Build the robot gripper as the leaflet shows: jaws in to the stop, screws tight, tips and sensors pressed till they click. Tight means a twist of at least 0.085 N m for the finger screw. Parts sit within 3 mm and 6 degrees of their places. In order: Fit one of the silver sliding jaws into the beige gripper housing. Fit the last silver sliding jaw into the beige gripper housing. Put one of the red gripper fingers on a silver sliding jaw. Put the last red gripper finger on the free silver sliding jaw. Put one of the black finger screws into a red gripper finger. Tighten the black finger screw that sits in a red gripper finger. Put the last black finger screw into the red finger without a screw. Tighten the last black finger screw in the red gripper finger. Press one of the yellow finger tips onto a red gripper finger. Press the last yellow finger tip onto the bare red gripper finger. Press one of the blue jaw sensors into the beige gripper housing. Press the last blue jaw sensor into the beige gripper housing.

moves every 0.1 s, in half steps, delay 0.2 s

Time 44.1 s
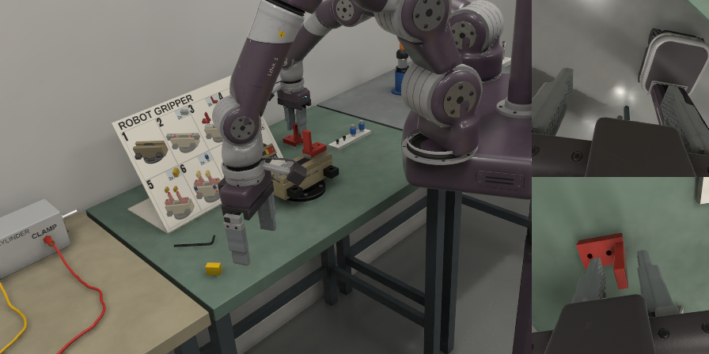C528 R507681651501600500568500426036e550583615 L482641453499600500543501590094e524529466

R503498499500500500464
hold
hold
hold
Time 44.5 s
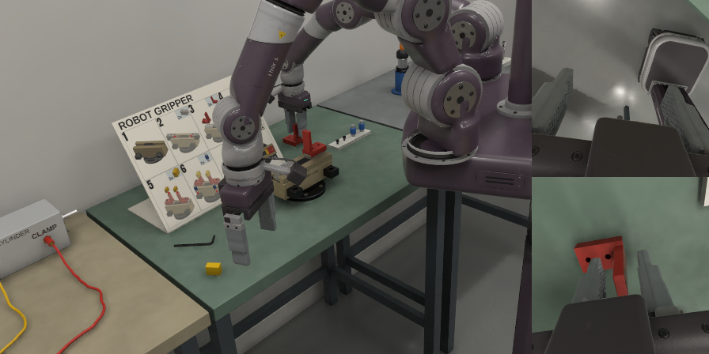C528 R507681651500600500568500426014e550583615 L482641453499600500543501590094e524529466

R501496498
R501484498
R502468501
R502448501
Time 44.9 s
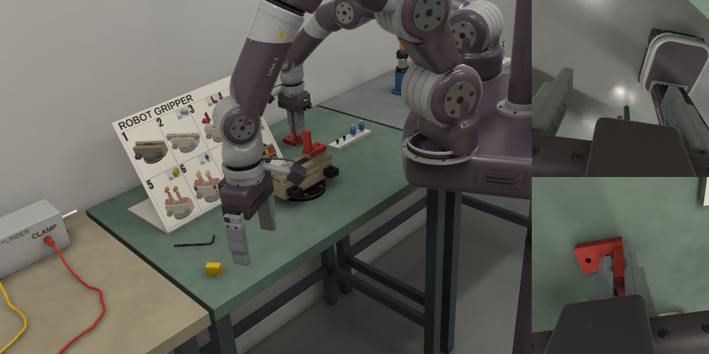C528 R507680651500600500568500426014e550582615 L482641453499600500543501590094e524529466

R503438499
R503456497
R503482499
hold
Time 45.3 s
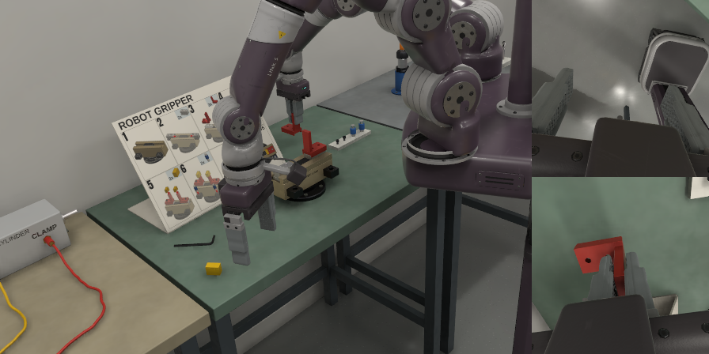C528 R507670651500600500568500426014e551574614 L482641453499600500543501590094e524529466

hold
R501454474500478500500
R497410446500456500500
R497390433500448500500
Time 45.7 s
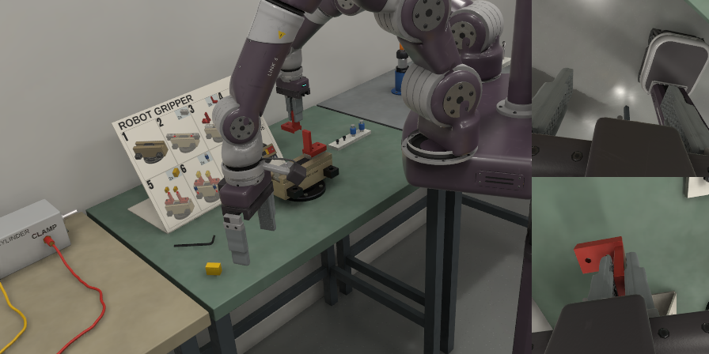C528 R507667650500600500572500431014e551570612 L482641453499600499543501590094e524529466

R498392431498446499500
R497400427498442499500
R495414417499440497500
R493442401499436497500
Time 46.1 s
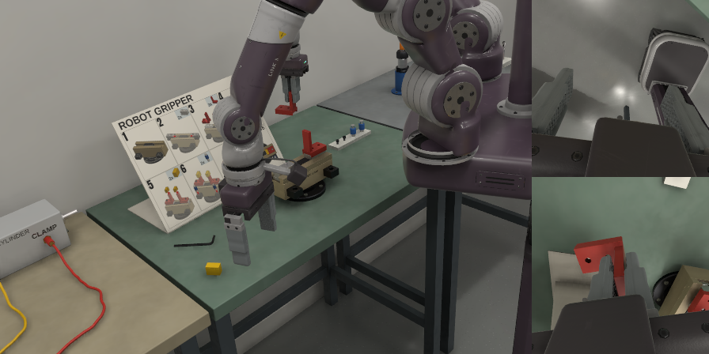C528 R506645635499600501594501465014e555551602 L482641452499600500543501590094e524529466

R493472388498436499500
R491500380498438499500
R491520380498444499500
R493532383498448499500
